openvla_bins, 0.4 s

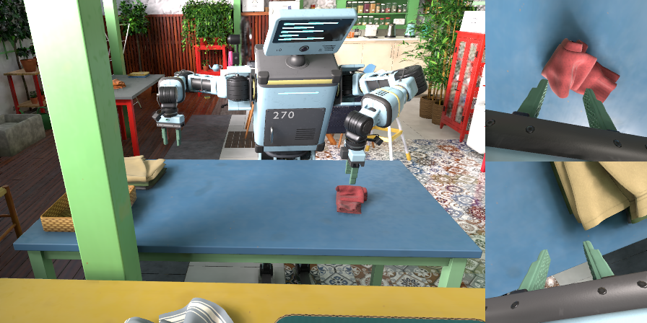R -308 -85 1616, 1 93 37, -96 -9 26, 52. L 388 51 1327, 2 85 53, -2 53 -85, 55. Base. Camera 663, -2 -92 -38

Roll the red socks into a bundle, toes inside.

128 128 128 128 128 128 120 130 122 141 93 132 131 128 128 128 128
